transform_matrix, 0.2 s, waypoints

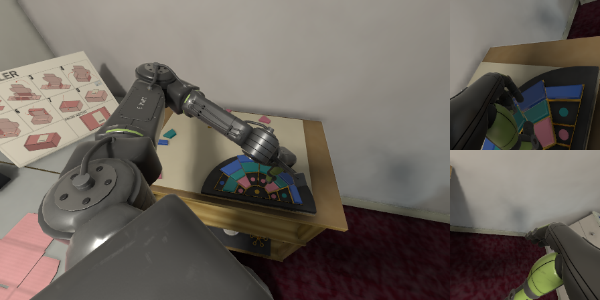R 520 -206 256, 0 0 -100, 100 0 0, 96, tips 15 -12 123, 21 106 124, 4 106 125, -13 107 122, -28 104 102. L 415 144 62, 0 -2 -100, -99 17 0, 20, tips 17 -22 107, 17 -72 108, 7 -43 74, -10 -41 64, -22 -40 58. Base. Head 44 49. Camera 78 54 536, 47 46 -75, 70 -72 0
right matrix: -0.001 1.000 -0.003 0.520 1.000 0.001 0.001 -0.206 0.001 -0.003 -1.000 0.256; gripper: 0.096; thumb: 0.015 -0.012 0.123; index: 0.021 0.106 0.124; middle: 0.004 0.106 0.125; ring: -0.013 0.107 0.122; little: -0.028 0.104 0.102
left matrix: -0.167 -0.986 -0.003 0.415 -0.986 0.167 -0.015 0.144 0.015 0.000 -1.000 0.062; gripper: 0.020; thumb: 0.017 -0.022 0.107; index: 0.017 -0.072 0.108; middle: 0.007 -0.043 0.074; ring: -0.010 -0.041 0.064; little: -0.022 -0.040 0.058
base: 0.000 0.000 0.000
head: 0.774 0.852

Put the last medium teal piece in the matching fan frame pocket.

right matrix: 0.000 1.000 -0.002 0.520 1.000 0.000 0.000 -0.206 0.000 -0.002 -1.000 0.256
left matrix: -0.020 -1.000 -0.001 0.408 -1.000 0.020 -0.013 0.180 0.013 0.001 -1.000 0.062; gripper: 0.024; thumb: 0.016 -0.019 0.107; index: 0.016 -0.074 0.108; middle: 0.007 -0.043 0.073; ring: -0.010 -0.041 0.065; little: -0.021 -0.040 0.059
base: 0.001 0.000 -0.001
